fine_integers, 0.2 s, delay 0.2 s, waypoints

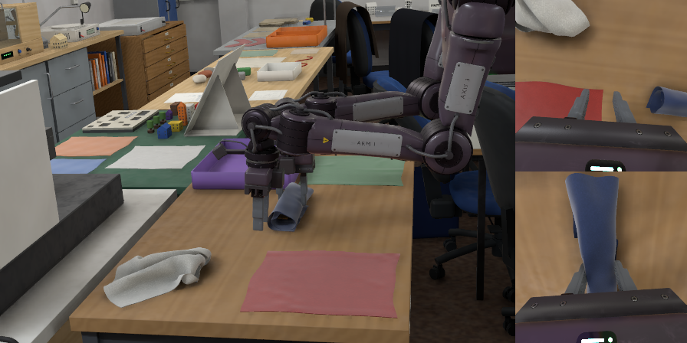R 483 -17 32, -1 0 -100, -100 -1 1, 43. L 509 225 72, 9 0 -100, 0 -100 0, 40. Base. Camera 183 1648 618, 21 -93 -29, -98 -20 -7
48347,-1706,3187,22259,-22135,-91,4327,50891,22541,7220,-31344,1,-1353,3996,0,0,0

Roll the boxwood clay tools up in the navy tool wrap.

48423,-1779,3091,22226,-22113,-6,4022,50888,22467,7220,-31399,-11,-1503,3996,-35,-15,0
